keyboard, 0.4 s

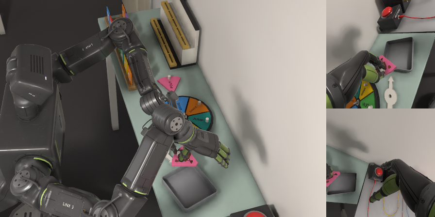R 138 1156 810, 0 100 0, 100 0 7, 96, tips 15 -12 123, 21 106 124, 4 106 125, -13 107 122, -28 104 102. L 83 1388 996, -2 100 0, -94 -2 34, 3, tips 15 -38 124, 24 -56 125, 6 -56 125, -11 -43 56, -22 -41 51. Camera 1478, 2 76 65, 100 -2 0

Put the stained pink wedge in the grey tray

R> s1 L> d16 f13 s70 e6 x3
